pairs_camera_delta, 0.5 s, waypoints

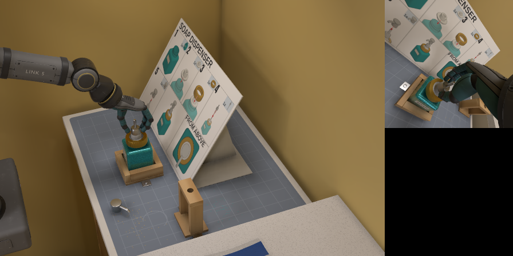R -146 -1 1487, 3 79 62, 97 -17 17, 26, tips 12 20 104, 20 59 105, 5 59 105. Base. Camera 1069, -1 -78 -63

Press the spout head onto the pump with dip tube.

position x=-5 y=-26 z=-43 rotation rx=-0.1 ry=-4.2 rz=-2.8 grip=+9 thumb thumb_x=+1 thumb_y=-5 thumb_z=+0 index index_x=+0 index_y=+5 index_z=+0 middle middle_x=+0 middle_y=+5 middle_z=+0 | base forward=+0 left=+0 turn_left=+0.0
